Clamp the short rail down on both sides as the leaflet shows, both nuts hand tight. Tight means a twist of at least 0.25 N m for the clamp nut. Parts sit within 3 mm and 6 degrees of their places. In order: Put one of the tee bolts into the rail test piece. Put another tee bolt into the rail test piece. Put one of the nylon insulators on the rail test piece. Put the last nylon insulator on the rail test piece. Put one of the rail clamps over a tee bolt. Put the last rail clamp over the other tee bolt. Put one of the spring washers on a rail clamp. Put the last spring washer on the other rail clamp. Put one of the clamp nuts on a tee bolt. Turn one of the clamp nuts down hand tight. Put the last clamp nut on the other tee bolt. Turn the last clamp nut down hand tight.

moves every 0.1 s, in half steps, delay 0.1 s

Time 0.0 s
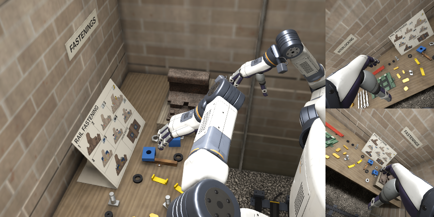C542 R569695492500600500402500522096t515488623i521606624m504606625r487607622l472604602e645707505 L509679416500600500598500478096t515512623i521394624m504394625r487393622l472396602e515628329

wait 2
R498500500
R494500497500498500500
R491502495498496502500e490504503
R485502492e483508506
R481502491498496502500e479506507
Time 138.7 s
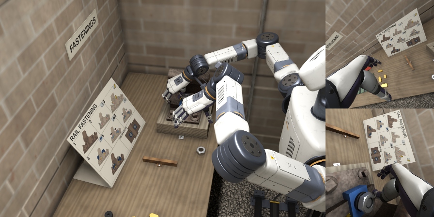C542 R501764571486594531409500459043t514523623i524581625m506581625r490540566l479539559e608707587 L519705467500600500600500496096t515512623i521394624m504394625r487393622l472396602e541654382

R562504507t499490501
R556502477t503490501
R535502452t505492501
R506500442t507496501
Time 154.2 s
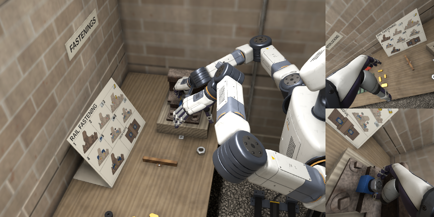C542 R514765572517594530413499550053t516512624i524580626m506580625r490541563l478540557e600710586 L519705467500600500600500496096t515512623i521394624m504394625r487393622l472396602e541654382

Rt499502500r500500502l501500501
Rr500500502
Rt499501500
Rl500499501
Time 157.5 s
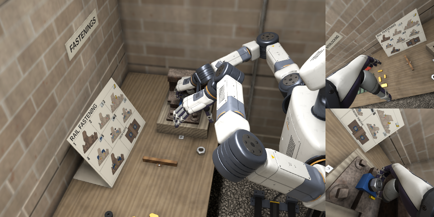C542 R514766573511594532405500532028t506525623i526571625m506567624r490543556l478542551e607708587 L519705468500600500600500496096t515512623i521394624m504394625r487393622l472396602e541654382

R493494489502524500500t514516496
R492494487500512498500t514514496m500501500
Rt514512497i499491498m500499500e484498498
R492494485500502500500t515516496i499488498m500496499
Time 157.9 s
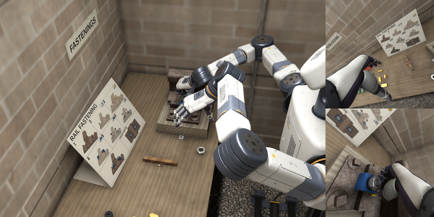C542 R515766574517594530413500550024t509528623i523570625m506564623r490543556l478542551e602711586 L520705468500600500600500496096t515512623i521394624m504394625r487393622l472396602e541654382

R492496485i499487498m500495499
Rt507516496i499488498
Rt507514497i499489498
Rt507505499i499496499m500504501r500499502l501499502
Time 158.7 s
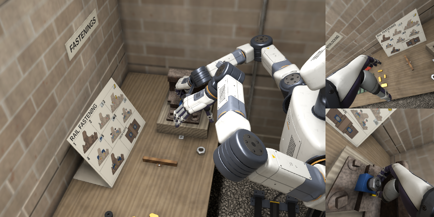C542 R515765573517594530414500551032t507524623i524572625m506571624r490542559l479540554e601710586 L519705468500600500600500496096t515512623i521394624m504394625r487393622l472396602e541654382

Rt503496500i500502500r500500502l500500502
Rt500501500r500500501
hold
hold
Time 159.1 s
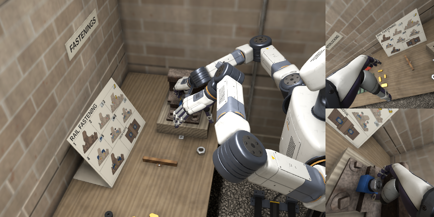C542 R514765572517594529414500550054t516511624i524581625m506581625r490541566l478539559e600710586 L519705467500600500600500496096t515512623i521394624m504394625r487393622l472396602e541654382

hold
R500500500500484500500
R502500500500462500500
R506500499500436500500
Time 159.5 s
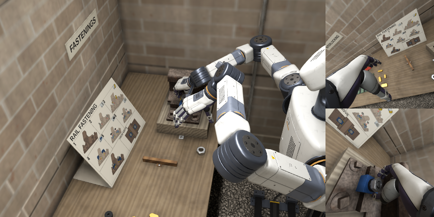C542 R514765572516594530412500547053t515513624i524581625m506581625r490540566l478539559e601710586 L519705467500600500600500496096t515512623i521394624m504394625r487393622l472396602e541654382

R508498497500418500500
R508498497498412500500
R506500499498412500500t500505500i500495500m500496500
R504500501498426502500t500512500i500488500m500489500
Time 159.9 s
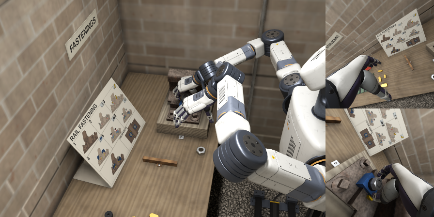C542 R515765572500594534400501497053t515513624i524581625m506581625r490540566l478539559e614704587 L519705467500600500600500496096t515512623i521394624m504394625r487393622l472396602e541654382

R504498503498442502500t500512500i500488500m500489500
R502498502500466502500t500501500i500501500m500501500
Rt500507498i499498499m500498498r500500499l500500499
Rt501520494i499490498m500492497r500500497l501500497
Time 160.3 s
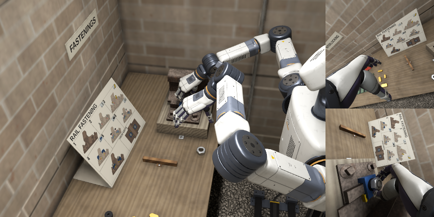C542 R515765572485594531410500456037t515522625i524574626m506574626r490540566l478539559e621700587 L519705467500600500600500496096t515512623i521394624m504394625r487393622l472396602e541654382

R500500498498500500500t503529490i499485496m500486495
Rt503526491r500500497l501501497
R500500498t503529490i498481495m500483495r500500497
Rl500500498
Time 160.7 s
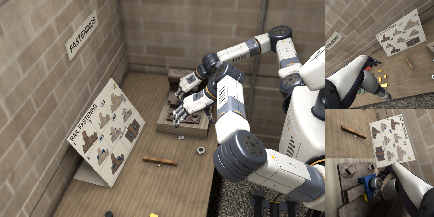C542 R515765572485594530410500456033t515525624i524573625m506574624r490540563l479539556e621700587 L519705467500600500600500496096t515512623i521394624m504394625r487393622l472396602e541654382

Ri498482496r500500497l500500498
R502500502t503530489m499484495l500501498
R503500505500502500500r500501497l500501498
R501500504500516500500
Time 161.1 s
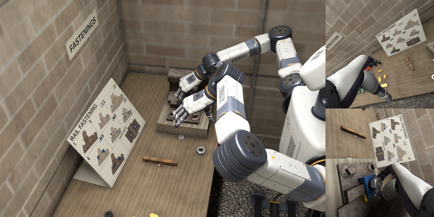C542 R515765572485594530410500456033t515525624i524573625m506573625r490540559l479540553e621700587 L519705467500600500600500496096t515512623i521394624m504394625r487393622l472396602e541654382

R500500502500534498500
R498500502500556498500r499501499l500501499
R497500504502574500500
R495498505502582500500t509529490i498485496r500501499
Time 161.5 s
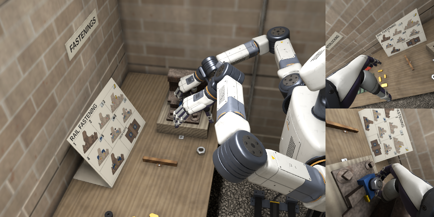C542 R515765572494594533402500482031t511526623i525572625m506571625r490542557l478541552e619701587 L519705467500600500600500496096t515512623i521394624m504394625r487393622l472396602e541654382

R495496503502584500500t511527491m500489496r500501499
R496496501502576500500t513524493i496486497m500492498
R498494500504560501500t515522493i495486497m500495498
R499494494502542500500t516519495m500497499
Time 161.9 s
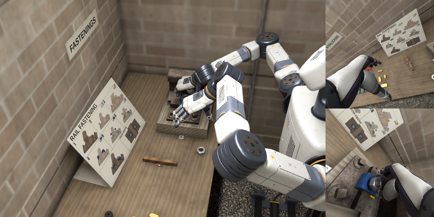C542 R515765573510594532404500530027t507527623i526572625m506567623r490543556l478542551e608707587 L519705467500600500600500496096t515512623i521394624m504394625r487393622l472396602e541654382

R493494489500526500500t514514496i498489497m500499500
R492496487500514500500t513510497i499490498
R492496487500506500500t514509497i499491498
R492496485500502500500i499492498m500501500
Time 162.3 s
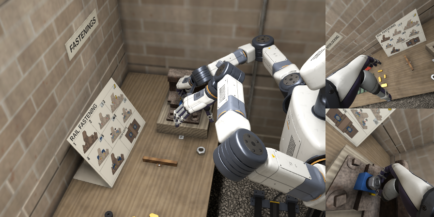C542 R516765574517594530414500550023t510529623i523570625m506565623r490543556l478542551e602710586 L519705468500600500600500496096t515512623i521394624m504394625r487393622l472396602e541654382

Rt514509498
R492494485t514510497
Rt510509498i499494499m500499500
Rt504503500i500498500
Rt500499500i500501500m500501500
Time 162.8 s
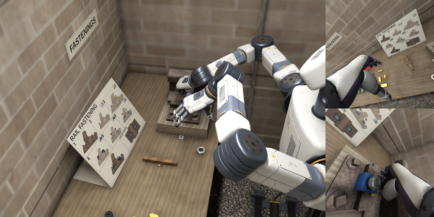C542 R516765574517594530414500551024t510529623i523570625m506565623r490543556l478542551e602710586 L519705468500600500600500496096t515512623i521394624m504394625r487393622l472396602e541654382

Rt501497500i500503500m500504500
Rt502495500i500505500m500506500
Rt506487501i500512500m500513501r500499502l500499501
Rt509486501i500508500m500514501r500498506l501498505
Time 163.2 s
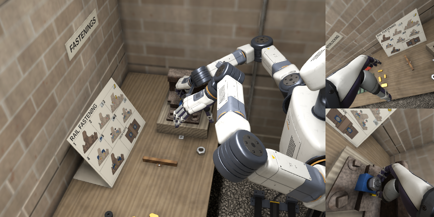C542 R515765573517594529414500551035t507523623i523575625m506571623r490543556l478542551e601711586 L519705467500600500600500496096t515512623i521394624m504394625r487393622l472396602e541654382

Rt510488501i500503500m500510501r500500505l500499504
Rt504497500m500502501r500500503l500499502
Rt500502500r500500502l500500502
Rr500500502
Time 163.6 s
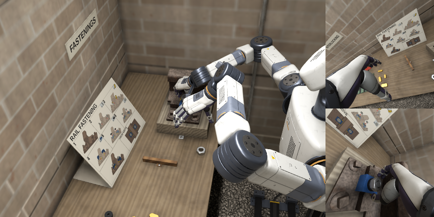C542 R515765572517594529414500550055t516511624i523581625m506581625r490541562l478540555e601711586 L519705467500600500600500496096t515512623i521394624m504394625r487393622l472396602e541654382

Rr500500502
Rr500500502l500500502
hold
Rr500500502
Rr500499501l501500501
R500500500500490500500r500499501
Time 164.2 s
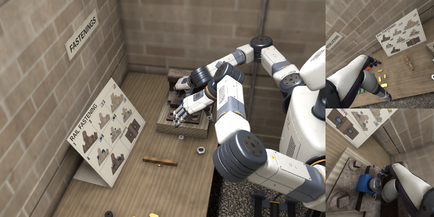C542 R515765572517594529414500550052t515513624i523580625m506581625r490541565l478540559e601711586 L519705467500600500600500496096t515512623i521394624m504394625r487393622l472396602e541654382

R500500498500474500500
R503502496500452500500l500499501
R505502497500428500500
R506502497500412500500
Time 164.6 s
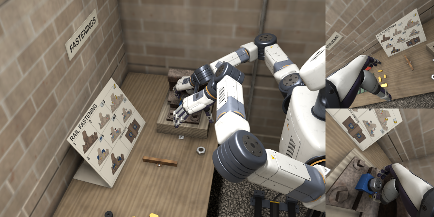C542 R514765572512594532406500534052t515513624i523580625m506581625r490540566l479539559e606709587 L519705467500600500600500496096t515512623i521394624m504394625r487393622l472396602e541654382

R506502497498408500500
R504500499498416500500t500512500i500488500m500488500
R502500500498432502500
R500500500500456502500t500511500i500490500m500489500
